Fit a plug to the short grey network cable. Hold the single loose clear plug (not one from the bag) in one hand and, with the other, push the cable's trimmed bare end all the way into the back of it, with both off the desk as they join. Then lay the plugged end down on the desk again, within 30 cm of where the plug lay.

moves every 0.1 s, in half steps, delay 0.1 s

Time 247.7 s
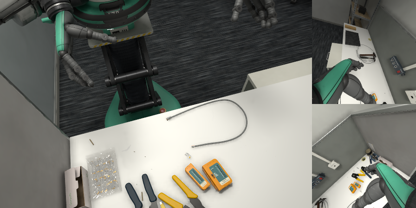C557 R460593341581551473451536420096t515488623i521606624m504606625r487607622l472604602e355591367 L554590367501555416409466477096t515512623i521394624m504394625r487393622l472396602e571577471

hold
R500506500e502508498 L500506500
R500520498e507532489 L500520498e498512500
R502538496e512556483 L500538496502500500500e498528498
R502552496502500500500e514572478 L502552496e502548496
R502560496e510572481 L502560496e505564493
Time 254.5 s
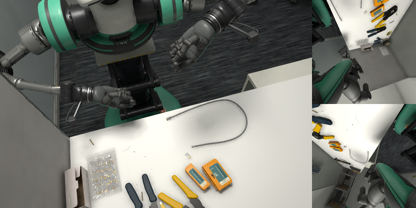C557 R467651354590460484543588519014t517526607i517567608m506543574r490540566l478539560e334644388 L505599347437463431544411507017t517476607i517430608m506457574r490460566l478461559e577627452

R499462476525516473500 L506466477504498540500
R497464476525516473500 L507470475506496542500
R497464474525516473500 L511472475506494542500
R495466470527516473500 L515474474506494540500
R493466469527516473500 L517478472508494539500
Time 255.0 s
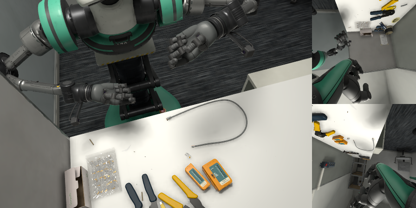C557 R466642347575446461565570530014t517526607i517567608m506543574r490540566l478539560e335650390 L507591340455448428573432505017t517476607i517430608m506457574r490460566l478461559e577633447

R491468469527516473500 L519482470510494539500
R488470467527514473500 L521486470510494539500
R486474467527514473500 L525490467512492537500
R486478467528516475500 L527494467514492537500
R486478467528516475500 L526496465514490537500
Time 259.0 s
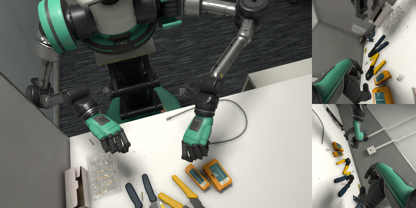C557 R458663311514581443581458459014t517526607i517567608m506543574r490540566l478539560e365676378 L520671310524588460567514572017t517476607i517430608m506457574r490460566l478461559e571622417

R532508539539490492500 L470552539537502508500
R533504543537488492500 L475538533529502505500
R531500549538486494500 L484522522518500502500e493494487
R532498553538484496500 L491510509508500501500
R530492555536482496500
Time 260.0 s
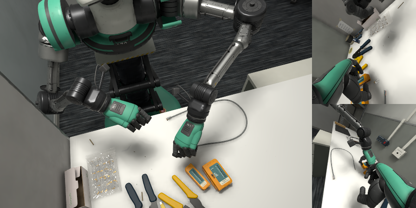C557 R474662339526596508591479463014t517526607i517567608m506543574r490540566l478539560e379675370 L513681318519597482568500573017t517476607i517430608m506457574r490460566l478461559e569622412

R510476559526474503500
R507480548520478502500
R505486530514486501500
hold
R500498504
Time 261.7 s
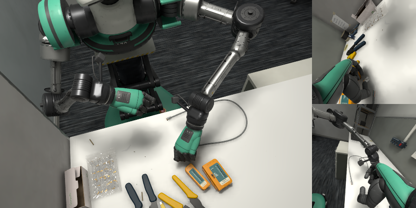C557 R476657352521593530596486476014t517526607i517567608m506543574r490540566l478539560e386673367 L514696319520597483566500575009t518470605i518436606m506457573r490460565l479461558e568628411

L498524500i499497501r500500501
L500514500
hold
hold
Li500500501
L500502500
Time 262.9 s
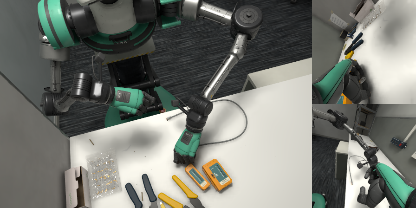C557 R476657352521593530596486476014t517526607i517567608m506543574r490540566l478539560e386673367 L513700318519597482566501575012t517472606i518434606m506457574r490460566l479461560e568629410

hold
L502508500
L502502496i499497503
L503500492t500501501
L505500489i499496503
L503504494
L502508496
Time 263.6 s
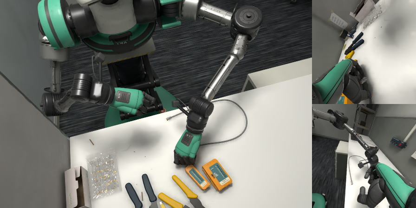C557 R476657352521593530596486476014t517526607i517567608m506543574r490540566l478539560e386673367 L514699317519597483566500575013t517473607i517434608m506457574r490460566l479461560e567629409

Li499497502
Lt500499499
hold
Lt500495500i500504501
Lt500495500
Li500505500
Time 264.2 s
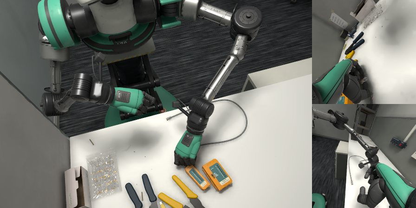C557 R476657352521593530596486476014t517526607i517567608m506543574r490540566l478539560e386673367 L514699317519597482566501575010t517471606i517435608m506457574r490460566l479461560e567629409

L502508502i500505500
Lt500498500i500505500
Li500504501
Lt500498500i500504501
Lt500497500i500504501
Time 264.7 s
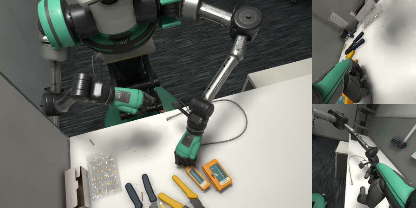C557 R476657352521593530596486476014t517526607i517567608m506543574r490540566l478539560e386673367 L514700316519597482566501575002t517466606i518441607m506457574r490460566l479461560e567629409

Lt500497500i500504501
Lt500501500i500500501
Lt500499499i500501499m500500499r500500499l500500499
Lt501498498i501502498m500500497r500500497l500500497
Lt501496498i501503499l501500497
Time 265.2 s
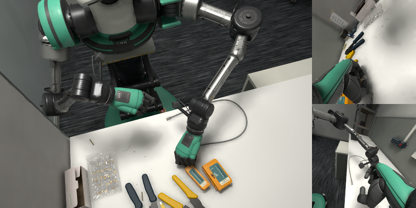C557 R476657352521593530596486476014t517526607i517567608m506543574r490540566l478539560e386673367 L514700316519597483566500575001t517466606i519443607m506457574r490460566l479461559e567629409

Lt501497499m500500497r500500497
Li500503500m500500497r500500497l501499498
Lm500500497l500500498
Lm500500497r500500497l500500498
Lm500500497r500500497l500500498
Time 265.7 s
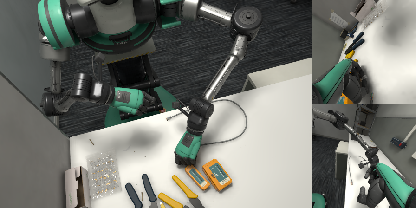C557 R476657352521593530596486476014t517526607i517567608m506543574r490540566l478539560e386673367 L514700316519597483566500575000t518465606i519444607m506457569r490460561l479460555e567629409

hold
L500498502t500497499m500499498r500499498l500499498
L500488502
L500474502500504500500
L498462502500510500500m500500499r499498499l500499499
L495458507500520500500t500498500m500500501r499499500l500500501
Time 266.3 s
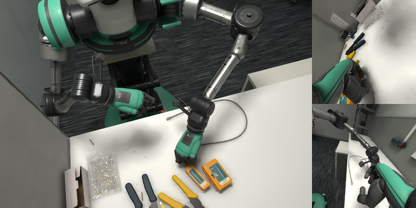C557 R476657352521593530596486476014t517526607i517567608m506543574r490540566l478539560e386673367 L514696317519597482568500574000t517464606i519444607m506456565r490459558l479459553e567628409

L489462509500532500500r500499501
L480474516500538500500m500500502r500500502
L470484521500540500500m500500502l501500501
L465494526500540500500
L465498526500540502500e497502494
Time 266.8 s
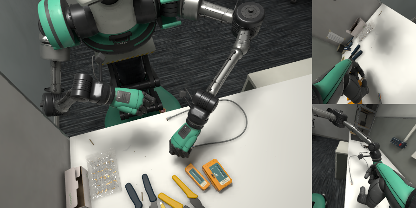C557 R476657352521593530596486476014t517526607i517567608m506543574r490540566l478539560e386673367 L509689320514596477586500551000t517465607i519444607m506456567r490458559l479459554e568627411

L465502528502540502500
L467500526500540500500
L467502526500540500500
L467502526500540500500
L467504526502540500500
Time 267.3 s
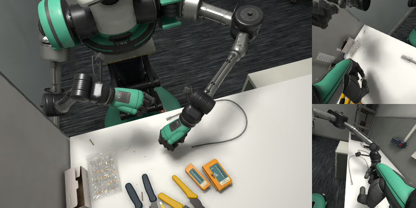C557 R476657352521593530596486476014t517526607i517567608m506543574r490540566l478539560e386673367 L500690327505596474598500519000t517465607i519444607m506456568r490458560l479459554e568628409

L466508524500540500500
L472518521500538502500
L478526516500536502500
L489534509502528500500e486514481
L496536502500516500500
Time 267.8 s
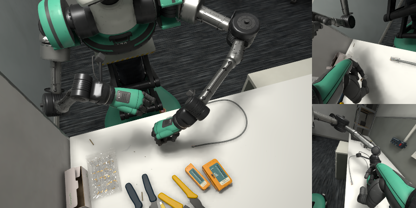C557 R476657352521593530596486476014t517526607i517567608m506543574r490540566l478539560e386673367 L492694332496597474599500486000t517465607i519444607m506456568r490458560l479459554e565633406

L500530500500506500500
L500520502t500499499i500501500r500501501l500501501
L500518502
Lt501498499
L502518500i499499503m500500499r500499499l500499499
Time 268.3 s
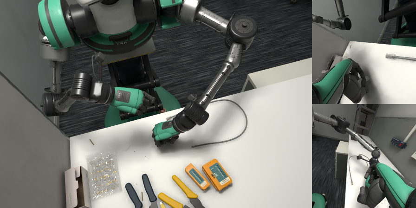C557 R476657353521593530596486476014t517526607i517567608m506543574r490540566l478539560e386673367 L492698332495596474598500481000t517463605i520449603m506456568r490459561l478460555e563635404

Lr500499498
Lt501497500m500500498l500499498
Lr500500498
Lm500500498
Lt501499500i499497504m500500499
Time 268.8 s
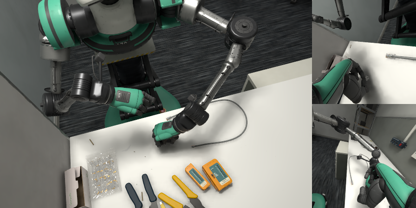C557 R476657352521593530596486476014t517526607i517567608m506543574r490540566l478539560e386674367 L492698332495596474598501481000t517463605i520450602m506456566r490458558l478459553e563635404

Lt500504502i498491505m500500502r500500502l501501502
Lt500507500i497485505m500500505r500501504l501502503
Lt500511502i497483505l501501506
L500516502t500510502i497482506r500503504l500501505
Lt500507502i497487506m500500502r500502503
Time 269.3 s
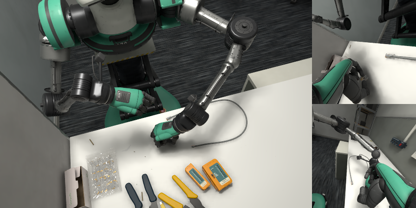C557 R476657352521593530596486476014t517526607i517567608m506543574r490540566l478539560e386674366 L492699332495597475598500481009t517470606i518437606m507456569r490459562l479461557e563635404

Lt500503501i499496502m500501505r500501503
hold
L500494502r500499502
L500482500t500497499i500502500m500500499r500499500l501500499
L500460500t500499500i500501500m500499500r500499501l501500500
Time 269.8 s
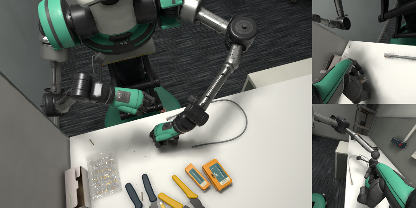C557 R476657352521593530596486476014t517526607i517567608m506543574r490540566l478539560e386674366 L492699332495597475598500481015t517474607i517431608m506457574r490460566l478461559e563635404

L500440500
L502442500502496500500t500501500m500500501l500500501
L506466499504490504500t500501500e507482507
L514488501507480505500
L520496502509470509500
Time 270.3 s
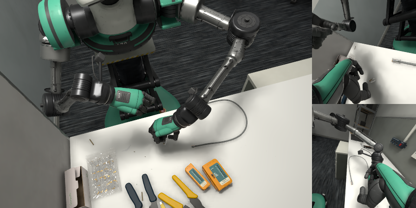C557 R476657352521593530596486476014t517526607i517567608m506543574r490540566l478539560e386673366 L493688332495597476599502486014t517474606i517432608m507457574r490460566l479461560e564631405

L524494501509464511500
L524492501511462511500
L524492499511462509500
L524494499511462511500
L524494499511462511500
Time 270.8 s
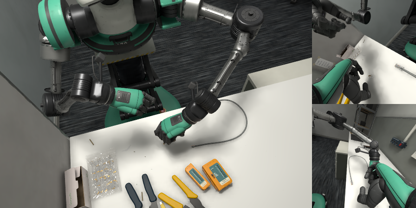C557 R476657352521593530596486476014t517526607i517567608m506543574r490540566l478539560e386673366 L499687332493598483598510517014t517474606i517432608m507457574r490460566l479461560e569630412

L524494501511462511500e515488529
L524492501511462511500
L526492501511462511500
L524494501511462511500
L524494501511462509500
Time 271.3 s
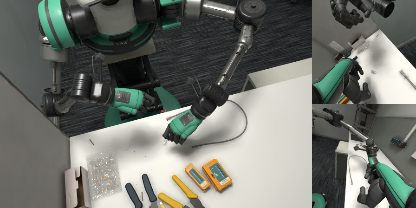C557 R476657352521593530596486476014t517526607i517567608m506543574r490540566l478539560e386674366 L505685333488599489585516550014t517474606i517432608m507457574r490460566l479461560e572629419

L524494501511462509500
L526492501511462511500
R504506496502500502500 L526494501511462511500
R514518484 L526494501511462511500
R527534471502498504500 L524494501511462511500e507484523
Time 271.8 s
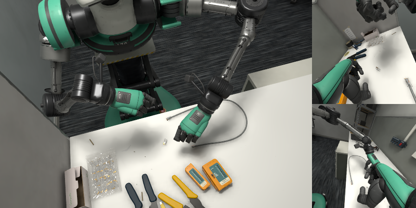C557 R476658352521593531596487476014t517526607i517567608m506543574r490540566l478539560e387674366 L511684333481598494562517576014t517474606i517432608m507457574r490460566l479461560e575627426

R536550460503496506500 L526496501511462511500e504488520
R540564456503496508500 L524494501511462509500
R540572456503496510500 L526496501511462509500
R536576456501496510500 L526496501511462511500
R532576458499498510500 L526498501511462511500
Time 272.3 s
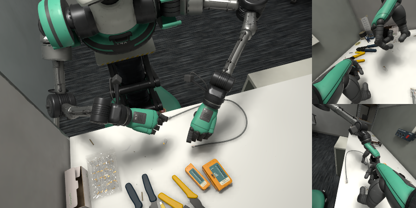C557 R485672342513593534598494479014t517526607i517567608m506543574r490540566l478539560e392673365 L518682333474596496532513594014t517474606i517432608m507457574r490460566l479461560e576625431

R524570465499498508500 L524500503511462511500
R517556472499498508500 L524502503511462509500
R508536483 L520508502513462511500
R503516494498500502500 L514516501513462511500
R500504498 L508522501509468509500
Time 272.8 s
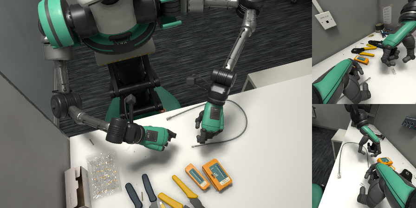C557 R490686335507594535598500481014t517526607i517567608m506543574r490540566l478539560e398672364 L523684334466594495499504600014t517474606i517432608m507457574r490460566l479461560e577625435

L502524502507476505500
L500520502504486504500
hold
L500502500
hold
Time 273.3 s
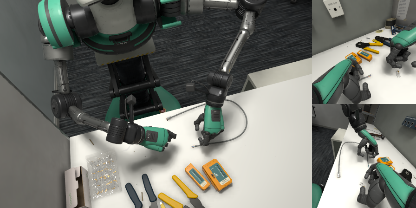C557 R490686334507594534598500481014t517526607i517567608m506543574r490540566l478539560e398672365 L524688334463593494484500599014t517474606i517432608m507457574r490460566l479461560e577626435

hold
R504508498500506500500t500502500i500499500r500500499l500500499 L503506490t500499500i500501500
R510516497500512500500t500504499i500496499m500500498r500500498l500500498 L506514481t500496499i500504499m500500497r500500498l500499498e496498478
R513528495500520500500t500501500i500499500m501500500r500500499l500500499 L509528471500498500500t500499500i500501500m499500500r499500500l500500499e495500470
R515536494500524500500t500503499i500497499m500500499r500500499l501500499 L511536469t500497499i500503499m500500498r500500498l500500498
R510540497500518500500t500499500i500501500m500500501r500500501l501500501 L508538477t500501501i500499501m500500502r500500501l500500501
R506536499500510500500 L503532492
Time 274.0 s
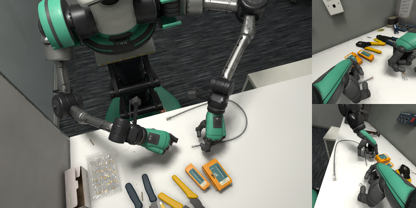C557 R492692333510594533595500469010t517529606i517565607m506543574r490540565l478539559e398675367 L525693329463593494483500599011t517472606i517434607m506457573r490460565l479461559e576627430

R500532500i500501501l500500501 L502528500
R500530502 L498528502
R500528500 L500528500
R500524500 L500524500
R500514500 L500522502
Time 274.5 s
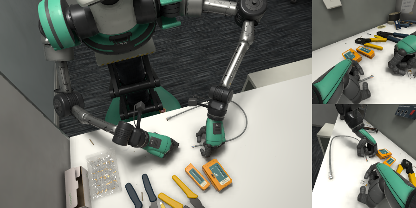C557 R493700333512594533594500465011t517528606i518566608m506543574r490540566l479539560e397678370 L526700327463593493483500599011t518472606i518434608m506457575r490460566l478461560e575629427

R500510500
hold
Rt500499501
Li499499501
Rt500499502 L500516500t498501502
R502506498i499501501 L500508498i499499502
R502504498 L500504498t498501503
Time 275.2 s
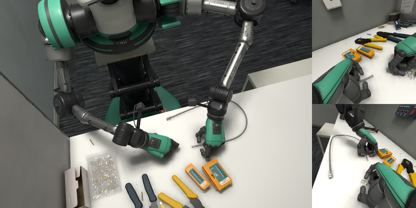C557 R493701333512594532594500465011t517528606i518566607m506543574r490540566l479539560e397678370 L526700327463593493483501599011t518472605i518434607m506457575r490460566l478461560e575629427

hold
R500506500t500502501i500498501 Lt499498501i500502501
Rt500505500i501495500 Lt500495500i500505500
Li501506500
R500506500i501495500 Li501506500
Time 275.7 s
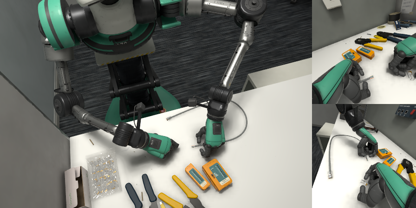C557 R493701333512594532594500465008t518530606i518563608m506543574r490540566l479539560e397678370 L526700327463593494483500599008t517470607i518437608m506457575r490460566l478461560e575629427

Ri500495500 Lt500498500i501505500
Ri500495500 Li501505500
Rt499502500i500495500 Lt500498500i501505500
Rt499503500i500495500 Lt499497500i500505500
Rt499504500i500496500 Lt499496500i500505500
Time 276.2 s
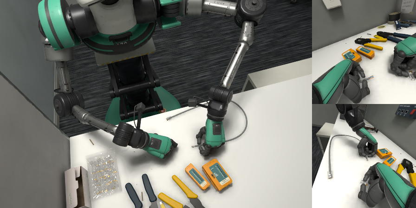C557 R493701333512594532594500465001t518534606i519556608m506543574r490540566l479539560e397678370 L526700327463593493483500599001t518466606i519445608m506457575r490460566l478461560e575629427

Rt500501499i501498499
R500506500500500500500t501508496i502493495m500500498r500500498l500500498 Lt500497500i501504499
Rt502513492i503487491m500500497r500500497 Lt500497500i501504499
Rt501515492i502486491m500500497l501500497
Rt501515492i502486491m500500497r500500497 Lt500498499m500500499
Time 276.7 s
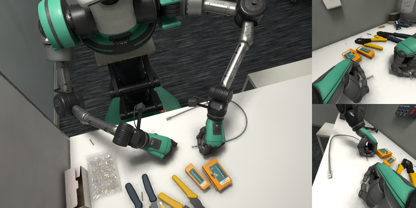C557 R493701333512594532594500465000t518536605i519554607m506543572r490540564l479539558e397678370 L526700327463593493483500599000t518463606i520449608m506457575r490460566l478461560e575629427

Rm500500497r500500497l501501497 Lt500491495i501509494m500500497r500500498l501500498
Rt501516492i502485491m500500497 L500506500t501485491i502514489r500500497
Rm500500497r500500497l500500498 Lt502483490i503516488m500500497l501500497
Rm500500497r500500497l500500498 Lm500500497r500500497
Lm500500497r500500497l501500498
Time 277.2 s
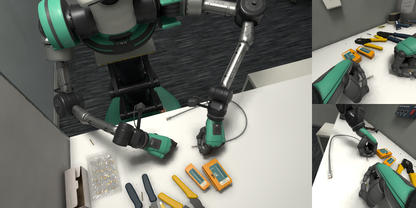C557 R493701333512594532594500465000t518536606i520554607m506543567r490540560l479540554e397678370 L526700327463593493483500599000t518463606i520449608m506457571r490460563l479461557e575629427

Rm500500497r500501498l500501498 Lt502483490m500500497l500500498
Lm500500497r500500497l500500498
hold
R500500500m500501499r499501499l500501499 L502502502m500500497r500499497l500499498
R500492500 L502492502
R500476500 L502484500m500500497r500499498l500499498
R500456502t502511493i502489492m500501499r500501499l500501499 L500476498t502484491i504515489m500499498r500499498l500499498
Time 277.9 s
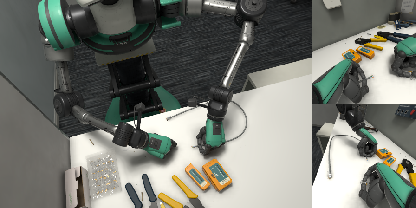C557 R493701333512594532594500465000t518536606i520554608m506544563r490541557l478541552e397678370 L526700327463593494483500599000t518463606i519449608m507456566r490459558l479460553e575629427

R498448502492504497500t501507496i501493495 L500472498500504500500t501488494i502511492m500499498
R498450502479508492500t501506497i501493496r500501499 L499464494500508500500t501491495i502509494m500499498
R496458500471512489500r500501499 L503462486500514500500r499499499l500499499
R498460496466514487500 L501464476500520500500e496482482
R497462492465516488500 L501474468500518504500r499498499
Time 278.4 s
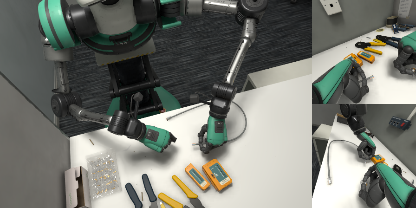C557 R493689333517596520592491461000t518536606i519554608m506545563r490542556l478542551e394677369 L526692326463593495488500599000t518463607i519449608m507455562r490458556l478459551e575627427

R499464490465514488500 L502480462503510512500
R499464490465514488500 L504486459506504517500
R501466488465514488500t501508496 L506488457504500522500
R501466486465514488500t501507496 L502486458504500522500
R500468484465514488500t501508496 L498482462504498522500
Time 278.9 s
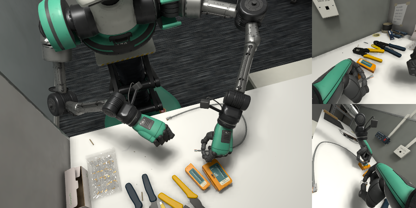C557 R493680329528595487584469456000t518536606i519554608m506545563r490543556l478542551e389680373 L526687316453588501497497600000t518463607i519449608m507455562r490457555l478458551e573627419

R498468484465514488500t501509495i502491494 L491474473504498522500
R498470484465514488500t501508496i501493495 L487468489506498521500
R500470484465514488500t501509495i501491494 L484464502506500521500
R500470484465514488500t501511494i501490493 L481464508504500522500
R500470484465514488500t502513493i503488492 L481468512505500524500
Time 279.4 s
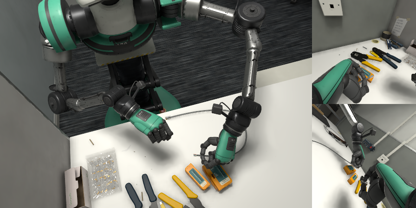C557 R493671323534583456575447459000t518536606i519554607m506545563r490543556l478542551e387684378 L523680311437578505497491600000t518463607i519449608m507455562r490457555l478458551e570629415

R502470484464514486500t502514492i503487491 L479468514507500523500
R502470482464516486500t502516491i502485490 L479466512506500521500e503496508
R500472482465516488500 L477466512506498521500e503494508
R502472482465516488500 L477470510504500518500
R502472480465514488500 L479476508503500512500
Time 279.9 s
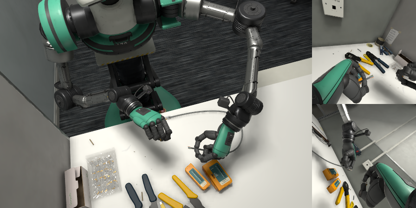C557 R493663318535561429563429469000t518536606i519554608m506545563r490543556l478542551e390689386 L518671314423564508499486599000t518463607i519449608m507455562r490457555l478458551e571629417

R506474477465514488500e527516529 L480482504
R508474477465516488500e526510517 L484488500
R520484484471512489500e529504507 L488492499
R535500492e530498495
R536508498t502514492i503487491e523494488
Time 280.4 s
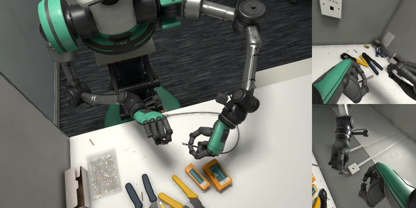C557 R495656312530535411552416485000t518536606i519554608m506545563r490543556l478542551e397692392 L513667315420560509500485599000t518463607i519449608m507455562r490457555l478458551e571629417

R520506500t501509495i501491494e511496491
Rt501506497i501494496e502498496
hold
hold
hold
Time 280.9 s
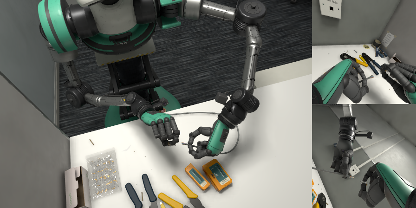C557 R500657312530532410552415487000t518536606i519554608m506545562r490543556l478542551e399691390 L513666315420560509500485599000t518463607i519449608m507455562r490457555l478458551e571629417

R504502502492498503500e491494487 L496498498
R508504503487496507500e479488474 L492496497
R510506503483496510500e476484466 L490492497
R509504505483494510500 L490492497
R506502503
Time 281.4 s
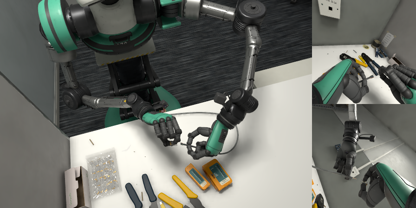C557 R502658312530527409555417494000t519536606i519554607m506545562r490543556l478542551e396689386 L512666315420560509500485599000t518463607i519449608m507455562r490457555l478458551e571628416

R502500502496498502500 L498498500500500502500
hold
hold
hold
L496498496
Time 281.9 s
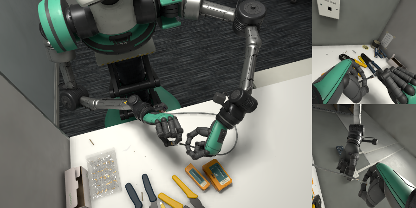C557 R502658312531523408558418499000t519536606i519554607m506545562r490543556l478542551e395689385 L511665314420559509500485599000t518463607i519449608m507455562r490457555l478458551e571628416

L493496495
L493496495
L494496499
L496496502
L496496504
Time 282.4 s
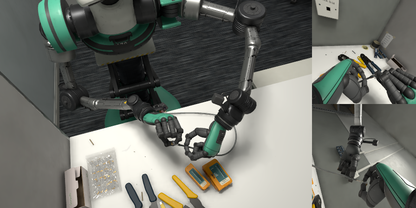C557 R502658312531523408558418499000t518536606i519554607m506545562r490543556l478542551e395689385 L510665314420559509500484599000t518463607i519449608m507455562r490457555l478458551e571628415

L498498504
L498498504
L498498504
L499498506
L499498506
